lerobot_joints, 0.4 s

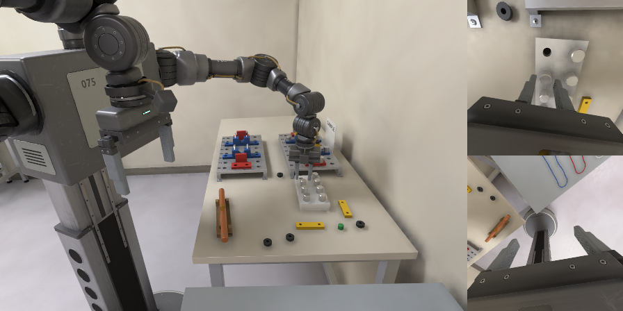R joints 118 27 -82 138 -84 32 -155, 352 -159 390, 0 0 -100, 0 -100 0, 110. L joints 81 53 -106 84 -67 -3 41, 510 452 68, -1 0 -100, 99 17 -1, 35. Torso joints 861. Camera 680 -471 611, -40 81 -43, 90 42 -6
{"right_j1.pos": 118.5, "right_j2.pos": 26.6, "right_j3.pos": -81.6, "right_j4.pos": 138.2, "right_j5.pos": -83.9, "right_j6.pos": 32.5, "right_j7.pos": -154.7, "right_grip.pos": 100, "left_j1.pos": 80.8, "left_j2.pos": 52.8, "left_j3.pos": -105.6, "left_j4.pos": 83.8, "left_j5.pos": -67.0, "left_j6.pos": -2.9, "left_j7.pos": 41.1, "left_grip.pos": 32, "t1.pos": 860.8}

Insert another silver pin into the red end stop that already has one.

{"right_j1.pos": 118.5, "right_j2.pos": 26.7, "right_j3.pos": -81.6, "right_j4.pos": 138.4, "right_j5.pos": -83.8, "right_j6.pos": 32.5, "right_j7.pos": -154.6, "right_grip.pos": 100, "left_j1.pos": 78.0, "left_j2.pos": 52.0, "left_j3.pos": -105.7, "left_j4.pos": 81.7, "left_j5.pos": -63.9, "left_j6.pos": -3.8, "left_j7.pos": 39.8, "left_grip.pos": 32, "t1.pos": 860.8}
